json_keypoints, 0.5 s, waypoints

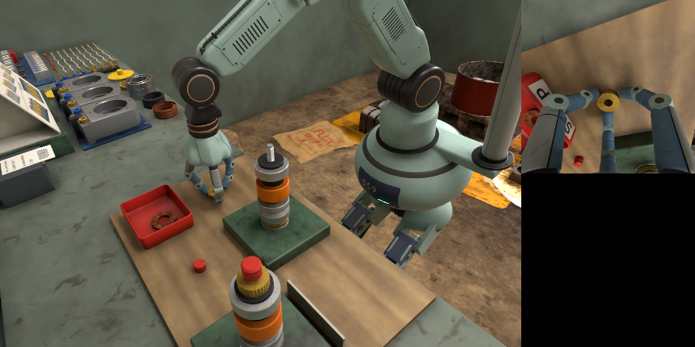R 503 -86 888, 1 0 -100, -70 72 -1, 36, tips 0 -24 147, 24 14 146, -23 13 147. Base. Camera 734 474 1365, -43 -68 -60, -81 58 -7
{"arm": {"points": [501.8, -85.3, 1008.3, 522.3, -105.7, 888.5, 483.5, -65.5, 888.0], "thumb": [0.0, -23.8, 146.8], "index": [24.0, 14.1, 146.2], "middle": [-22.8, 13.1, 146.8]}, "base": [0.0, 0.0, 0.000]}

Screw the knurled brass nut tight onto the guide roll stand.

{"arm": {"points": [501.8, -85.4, 1008.3, 515.7, -98.9, 888.4, 490.0, -72.3, 888.1], "thumb": [0.0, -14.6, 143.7], "index": [13.1, 7.6, 142.9], "middle": [-12.2, 7.1, 142.7]}, "base": [0.0, 0.1, 0.000]}
